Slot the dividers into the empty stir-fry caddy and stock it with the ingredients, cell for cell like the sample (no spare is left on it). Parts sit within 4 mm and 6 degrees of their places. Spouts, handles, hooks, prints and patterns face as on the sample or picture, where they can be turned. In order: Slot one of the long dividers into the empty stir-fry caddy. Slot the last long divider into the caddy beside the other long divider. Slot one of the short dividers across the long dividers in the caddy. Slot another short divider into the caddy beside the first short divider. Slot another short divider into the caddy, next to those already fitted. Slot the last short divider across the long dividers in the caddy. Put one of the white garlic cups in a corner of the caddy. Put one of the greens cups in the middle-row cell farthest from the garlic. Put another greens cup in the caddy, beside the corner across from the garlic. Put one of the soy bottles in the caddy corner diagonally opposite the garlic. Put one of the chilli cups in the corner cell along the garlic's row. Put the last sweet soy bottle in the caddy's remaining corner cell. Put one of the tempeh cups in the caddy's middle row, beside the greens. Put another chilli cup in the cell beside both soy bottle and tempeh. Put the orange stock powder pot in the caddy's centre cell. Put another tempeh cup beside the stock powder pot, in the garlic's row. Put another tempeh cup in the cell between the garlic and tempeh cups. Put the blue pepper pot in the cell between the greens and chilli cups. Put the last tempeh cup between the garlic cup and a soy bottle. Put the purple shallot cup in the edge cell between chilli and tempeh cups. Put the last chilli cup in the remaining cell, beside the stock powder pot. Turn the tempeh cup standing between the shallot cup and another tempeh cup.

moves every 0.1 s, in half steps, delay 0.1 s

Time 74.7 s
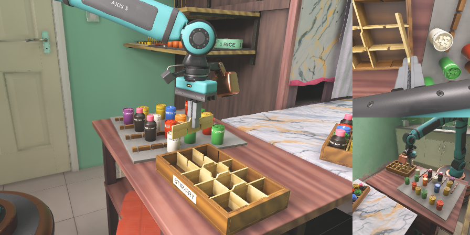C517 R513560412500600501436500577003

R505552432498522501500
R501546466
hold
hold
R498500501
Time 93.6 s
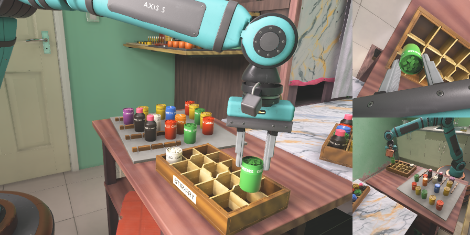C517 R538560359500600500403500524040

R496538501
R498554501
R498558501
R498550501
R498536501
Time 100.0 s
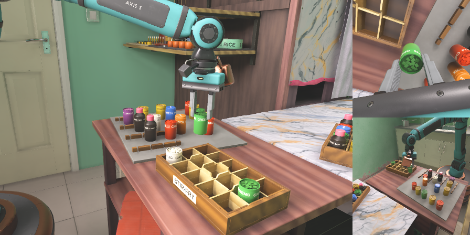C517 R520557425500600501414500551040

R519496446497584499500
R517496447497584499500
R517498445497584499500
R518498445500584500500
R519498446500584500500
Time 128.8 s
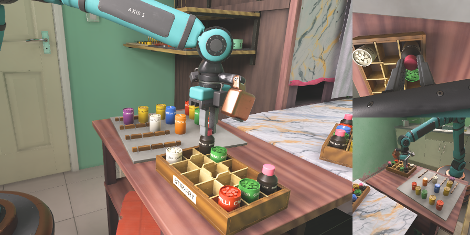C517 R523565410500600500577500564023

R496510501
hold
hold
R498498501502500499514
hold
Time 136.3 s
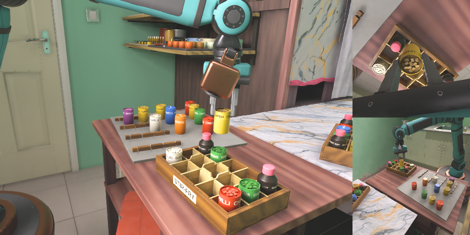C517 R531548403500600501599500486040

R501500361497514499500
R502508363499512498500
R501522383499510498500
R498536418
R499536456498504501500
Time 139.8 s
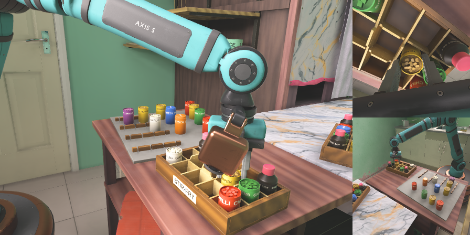C517 R531573370500600500597500476040

hold
hold
hold
R498486501
R498464501
R498440518499498498500
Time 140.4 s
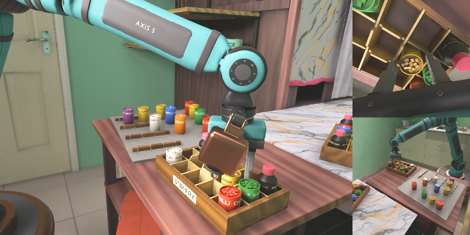C517 R531573370500600500597500476054

R495420546499496498500
R494424583500494500500
R494446615500490500500
R495474635500488500500
R495490646502486499500
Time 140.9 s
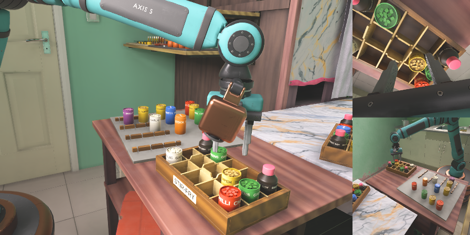C517 R531561380500600500598500478054

R494494651502486499500
R493496651502486499500
R493498651500486500500
R493498651500488500500
R494496651500488500500
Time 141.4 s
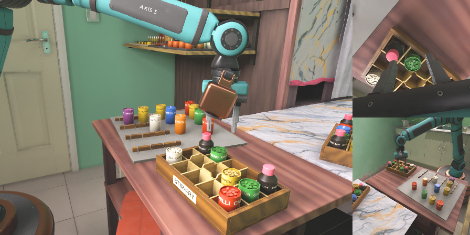C517 R531560410500600500599500488054

R494496651502486499500
R494498651502486499500
R494498651502486499500
R494500649502488499500
R494502649500488500500
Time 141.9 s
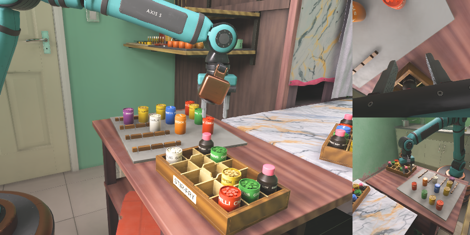C517 R531560440500600500600500497054

R493510630500490500500
R495524599
R496530561502496499500
R497522529
hold
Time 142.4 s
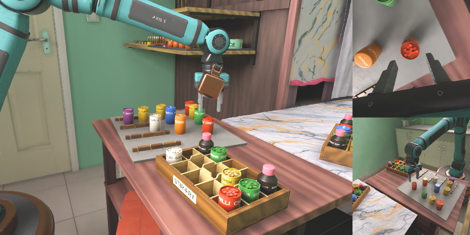C517 R530564464500600499600500503054

R497500503
hold
hold
R498518501
R498534501501500502500
R498542501
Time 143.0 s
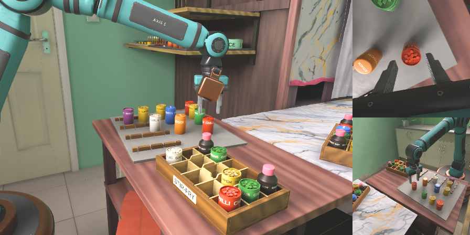C517 R530565465500600500600500503054

R498536501
R497522499
R497512499500500500483
R498506501
hold
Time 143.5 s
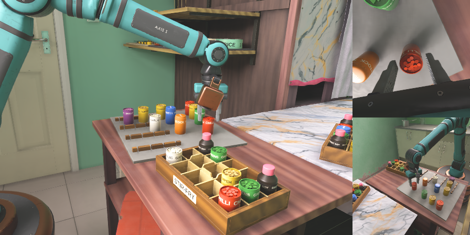C517 R530572465499600501600501503052

hold
R498496501
R498480501499500498496
R497456499499498498500
R499418490499490498500
R500390477500478500500
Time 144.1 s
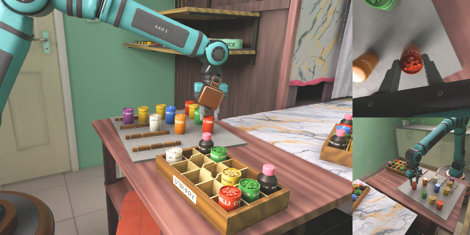C517 R530571465500600500600500504040

R504386458500456500500
R507402442500436500500
R509428429500420500500
R510448420500414500500
R510464416500412500500
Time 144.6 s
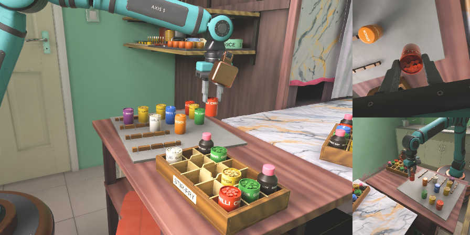C517 R531552457500600500594500534040

R511474411499412498500
R513484411499410498500
R512490409499410498500
R512494409499410498500
R512496409500412500500
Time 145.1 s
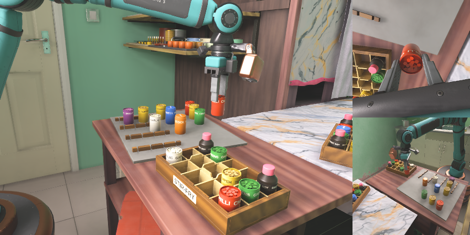C517 R534547439500600500557500582040

R511498407500412500500
R512498409500412500500
R511498407499410498500
R512496409499410498500
R512496409499410498500
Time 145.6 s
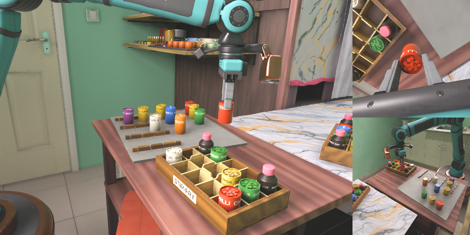C517 R536547421500600501498499600040

R512498409500412500500
R512498409500412500500
R512498409500412500500
R510496409499410498500
R509496407499410498500
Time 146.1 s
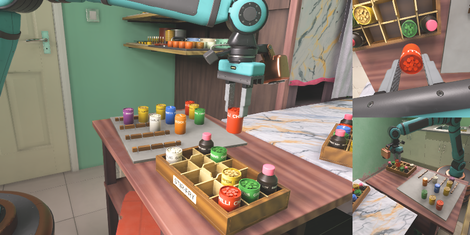C517 R539547402500600501441499580040

R512498402497412499500
R513502400498416501500
R512512409498436501500
R510520426500458500500
R505516454500478500500
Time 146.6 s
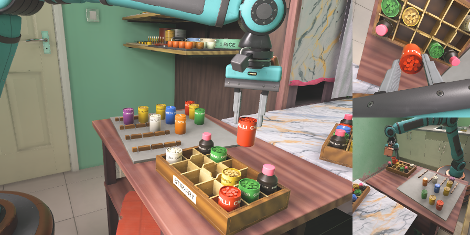C517 R542548383500600500406500534040

hold
hold
hold
hold
R498520501500498500500
R498544501
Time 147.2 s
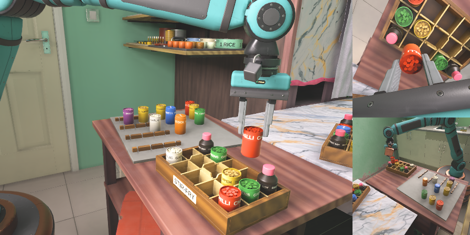C517 R542550377500600500403500524040

R498572501
R498588501
R496588501
R496580501
R496560501
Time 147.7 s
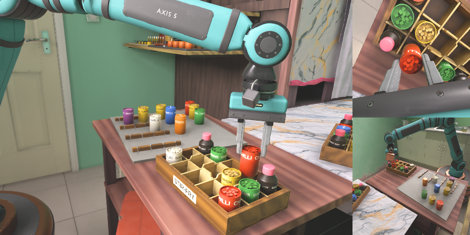C517 R542564377499600500403499524040

R496542501
R498524501
R498512501
hold
hold
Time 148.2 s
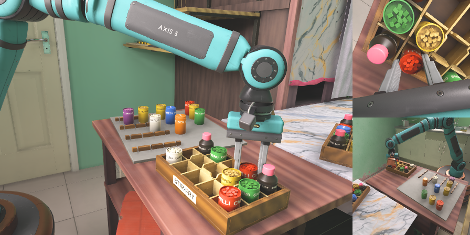C517 R542573377500600500403500524040

R498500501500500500514
hold
hold
R498496501
R498492501
R498474501
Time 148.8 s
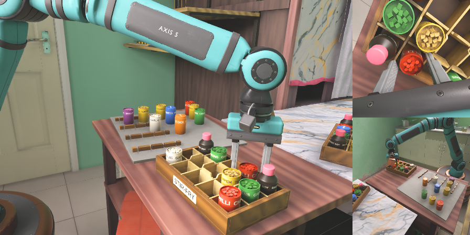C517 R542574377500600500403500524054

R496452506
R485428529
R472418559499504498500
R456434592499506498500
R446460617500510500500
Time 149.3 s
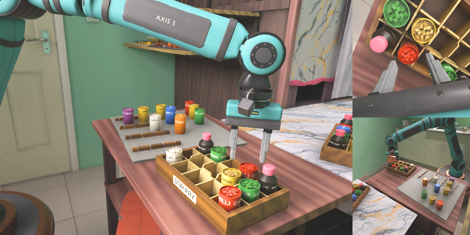C517 R541565380500600500403500524054

R440484630500512500500
R438494635500512500500
R438496637500512500500
R437496637502512499500
R437496637503514501500
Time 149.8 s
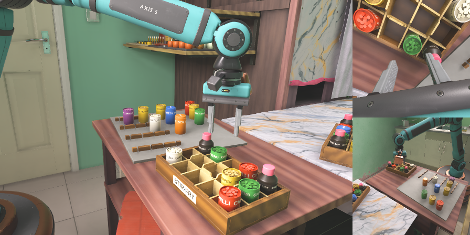C517 R530560405500600499405501531054

R437496637502514499500
R437496637500512500500
R437498637500512500500
R438496637502512499500
R438498637503512501500
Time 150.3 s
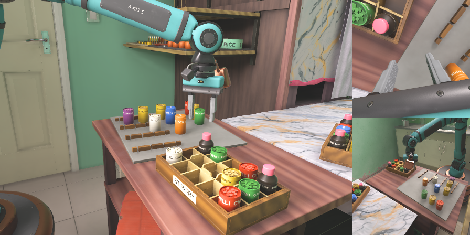C517 R519560433500600499408501540054

R438498637503512501500
R439502632501512502500
R450510609
R461518582
R476518547502502499500
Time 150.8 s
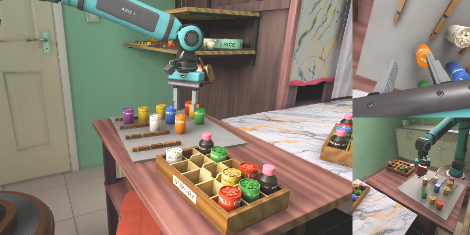C517 R508561459500600500412500547054

hold
hold
hold
hold
hold
hold
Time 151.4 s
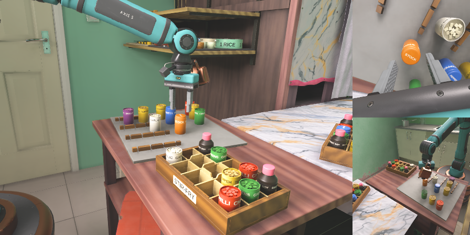C517 R505563465500600500412500548054

hold
R499498498
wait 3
R498498501
hold
R498502501
R498516501
R498534501
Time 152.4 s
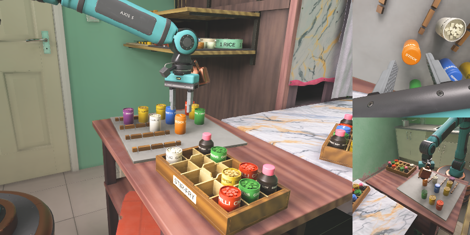C517 R505564465500600500412500548054

R498540501
R498536501
R498522501
R497512499500500500482
hold
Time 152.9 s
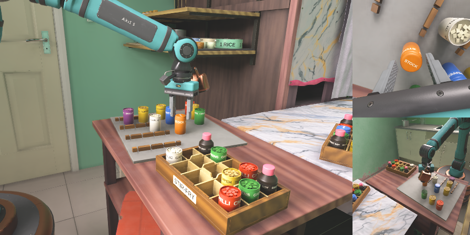C517 R505570465500600500412500548054

hold
R498500501500500500496
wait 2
R498498501
R498482501
R497460499500502500500
R499424496499506498500
R500394489499516498500
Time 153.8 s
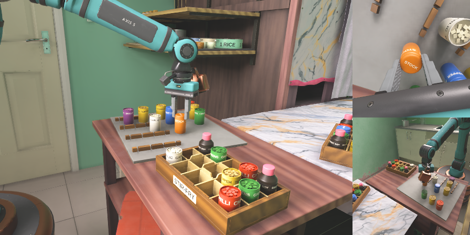C517 R505569465500600500412500548038

R503384480499538498500
R507394466500558500500
R511422447500574500500
R516450431500580500500
R518472419500584500500
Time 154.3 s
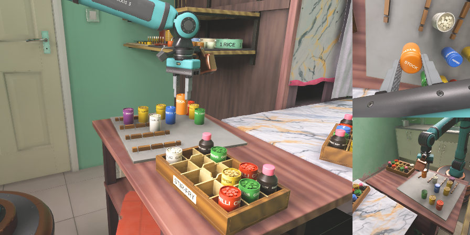C517 R506550461500600500428500570038

R518486415500584500500
R520494412500584500500
R520498412498582501500
R520498412498582501500
R520498412498582501500
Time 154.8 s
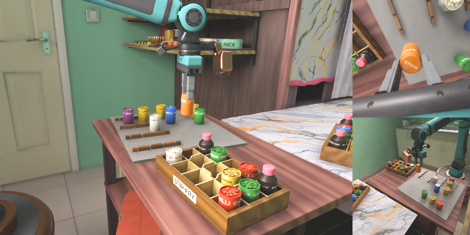C517 R510547444500600501479499598038

R518496413500584500500
R518496413500584500500
R520496412498584501500
R520498412498584501500
R520498414497582499500
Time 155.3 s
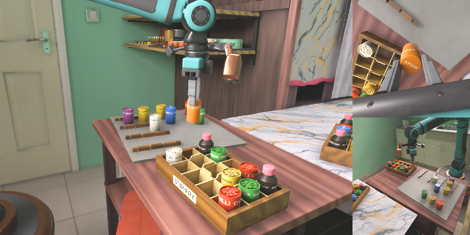C517 R514547426500600501536499593038

R520498412497582499500
R518496415499582498500
R518496413500584500500
R518496413500584500500
R520496412498584501500
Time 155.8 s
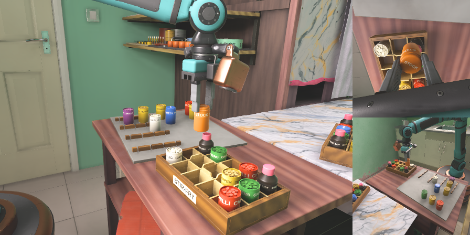C517 R518547408500600500582499558038

R520498412498584501500
R520500412498584501500
R520510412500582500500
R520524412500576500500
R514542433500558500500
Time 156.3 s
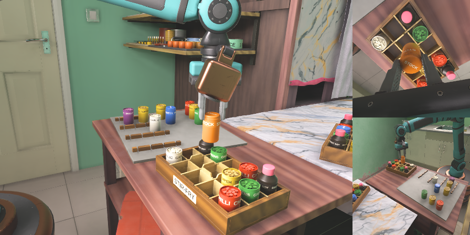C517 R522547391500600500600500503038

R510548456500536500500
R501536480
hold
hold
hold
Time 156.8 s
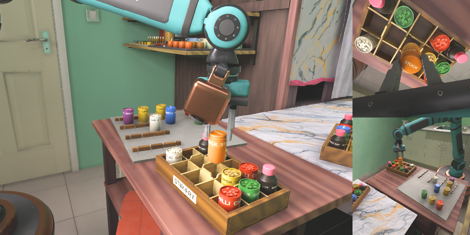C517 R524555381500600501597500476038

hold
R498524501499502498500
R500552500
R498574501
R498578501
R498562501
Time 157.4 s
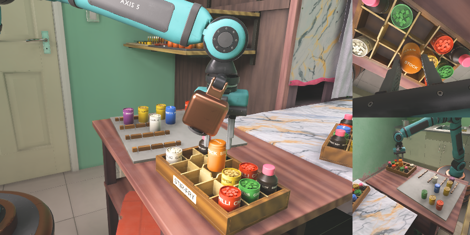C517 R524562381500600500597500476038

R496544501
R498524501
hold
hold
R498500501
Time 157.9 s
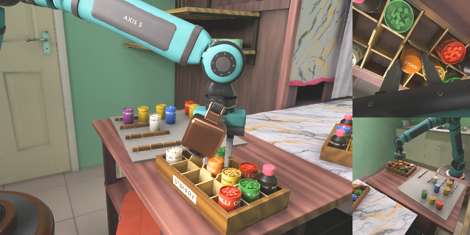C517 R524571381501600500597500476038

hold
hold
R498500501500500500516
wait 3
R498484501
R498466501
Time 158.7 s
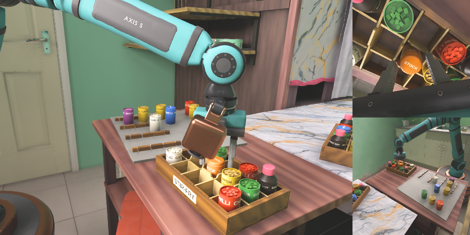C517 R524572381500600500597500476054

R496444518
R495430551500502500500
R494436589
R492456620500504500500
R492480637500506500500
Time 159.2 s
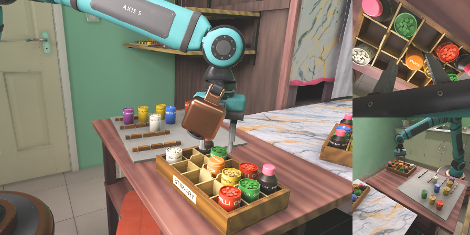C517 R524562387500600500597500475054

R492492643500508500500
R491496646500508500500
R491496646500506500500
R489496646500506500500
R491496646502506499500
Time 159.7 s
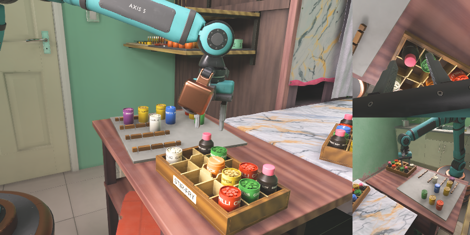C517 R523560415500600499596500470054

R491496646502508499500
R491496646
R491498648503508501500
R491498648
R491498646501508502500
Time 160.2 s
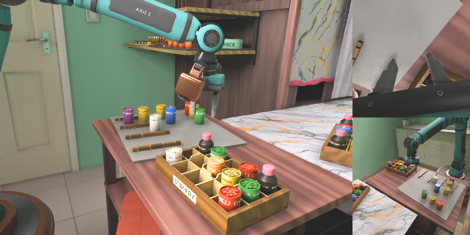C517 R522560444500600499594500466054

R491498646500506500500
R491496646500508500500
R489496646502506499500
R491496646502508499500
R491498646
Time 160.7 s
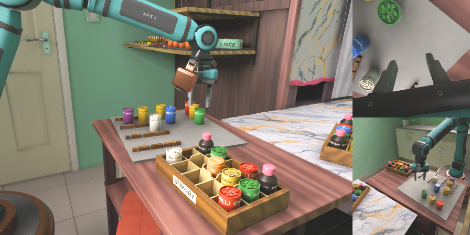C517 R521560474500600499592500461054

R491500646502506499500
R490502644502506499500
R492514626
R493526594
R495530557
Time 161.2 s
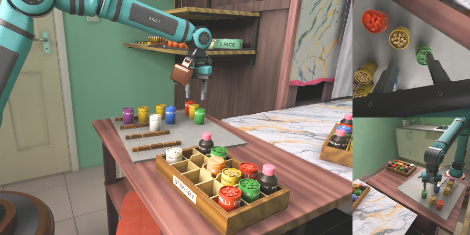C517 R520561502500600499590500457054

R497522527
hold
hold
hold
hold
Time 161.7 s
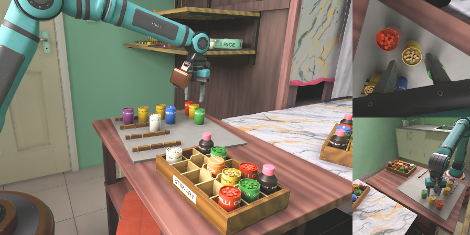C517 R520565510500600500590500457054

R501516497
R501534496
R501542496
R499536498
R499522498
